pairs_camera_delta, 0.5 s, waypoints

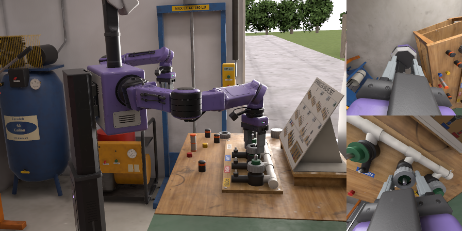R 302 119 1429, 4 97 24, 51 18 -84, 57. L -35 -108 2043, 4 97 23, 79 12 -61, 41. Base. Camera 553, -4 -97 -23

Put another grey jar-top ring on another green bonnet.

R: position x=+1 y=+14 z=+3 rotation rx=+0.1 ry=-0.1 rz=+0.2 grip=-10 | L: position x=-1 y=+1 z=+1 rotation rx=+0.3 ry=+0.1 rz=-0.2 | base forward=+0 left=+0 turn_left=+0.0
